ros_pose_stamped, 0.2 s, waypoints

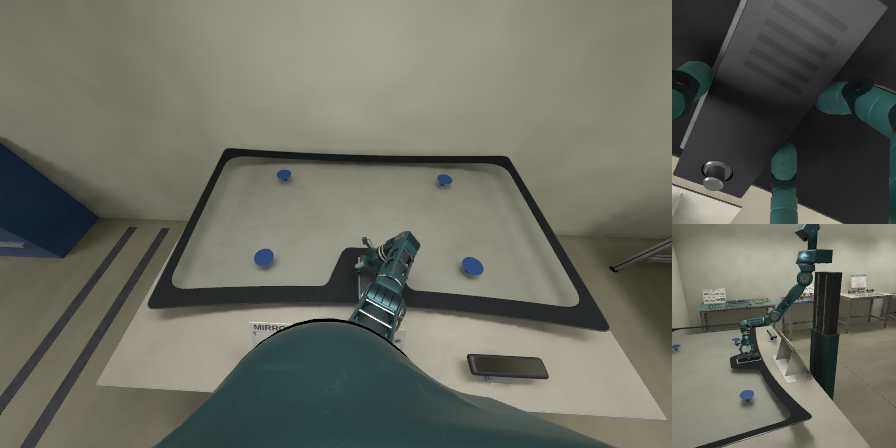R 468 -205 70, 1 2 -100, -16 -99 -2, 62, tips 0 -57 152, 27 15 150, -27 15 150. Base. Camera 104 -10 900, 60 -7 -79, -12 -99 0
pose: {position: {x: 0.4685, y: -0.2046, z: 0.0698}, orientation: {x: -0.997, y: 0.083, z: -0.004, w: 0.008}}
gripper: {position: 0.0625}
thumb: {thumb_x: 0.0000, thumb_y: -0.0572, thumb_z: 0.1516}
index: {index_x: 0.0267, index_y: 0.0154, index_z: 0.1498}
middle: {middle_x: -0.0265, middle_y: 0.0153, middle_z: 0.1501}
base: {forward: 0.0000, left: 0.0000, turn_left: 0.000}

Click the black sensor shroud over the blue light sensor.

pose: {position: {x: 0.4925, y: -0.2227, z: 0.1131}, orientation: {x: -0.995, y: 0.094, z: -0.042, w: -0.010}}
gripper: {position: 0.1178}
thumb: {thumb_x: 0.0000, thumb_y: -0.0750, thumb_z: 0.1526}
index: {index_x: 0.0577, index_y: 0.0332, index_z: 0.1521}
middle: {middle_x: -0.0574, middle_y: 0.0330, middle_z: 0.1524}
base: {forward: 0.0002, left: 0.0000, turn_left: 0.000}
